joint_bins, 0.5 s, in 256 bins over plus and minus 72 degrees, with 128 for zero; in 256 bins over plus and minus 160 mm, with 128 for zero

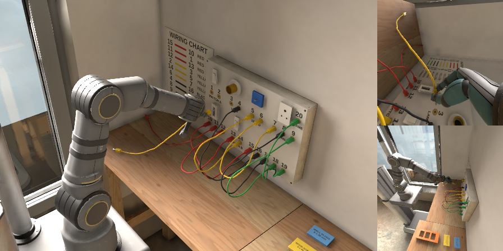R joints -8 10 -3 114 -89 -31 17, 557 140 276, 72 -2 -69, 14 98 13, 1, tips 13 30 104, 14 48 106, 6 38 52. Torso joints 574. Base. Camera -183 -690 993, 52 64 -57, 77 -63 0

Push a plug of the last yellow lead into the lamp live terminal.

128 157 123 86 99 112 149 0 128 128 128 128 128 128 128 128 128 128 128 128 128
